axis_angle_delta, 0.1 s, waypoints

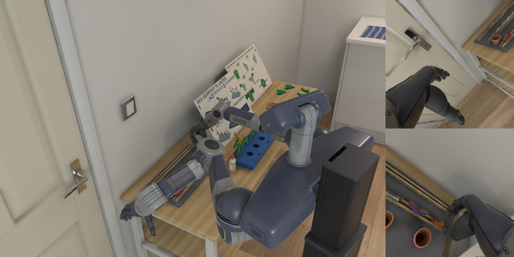R 702 -226 847, -1 0 -100, 97 26 0, 22, tips 15 28 124, 23 66 126, 6 65 125, -10 40 66, -22 39 60. L 398 340 951, 0 0 -100, -100 0 0, 96, tips 15 12 123, 21 -106 124, 4 -106 125, -13 -107 122, -28 -104 102. Base. Camera -373 765 1891, 63 -55 -55, -69 -72 -5

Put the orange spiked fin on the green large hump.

right position: 0.1 0.0 -3.6; rotation: -0.42 -0.33 0.84 0.7; gripper: 2.1; thumb: 0.0 0.0 0.0; index: 0.0 -0.1 -0.1; middle: 0.0 0.0 0.0; ring: 0.0 0.0 0.0; little: 0.1 0.0 0.0
left position: 0.0 0.0 0.0
base: 0.0 0.1 0.0
